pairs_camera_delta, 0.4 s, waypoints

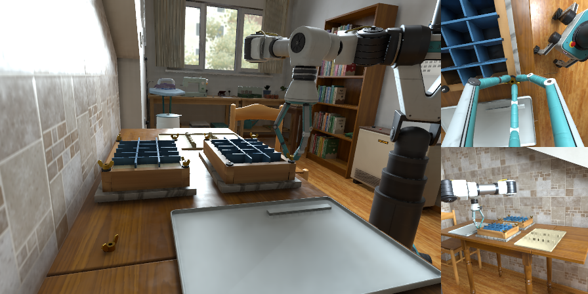R 207 22 712, -4 96 26, 91 14 -38, 15, tips 0 -17 200, 12 4 199, -11 6 200. Base. Camera 288, 5 -96 -26

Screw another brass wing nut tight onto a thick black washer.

position x=+34 y=-6 z=+2 rotation rx=-1.7 ry=-2.9 rz=-5.1 grip=+27 thumb thumb_x=+0 thumb_y=-14 thumb_z=-1 index index_x=+13 index_y=+10 index_z=+0 middle middle_x=-13 middle_y=+8 middle_z=+0 | base forward=+0 left=+0 turn_left=+0.0
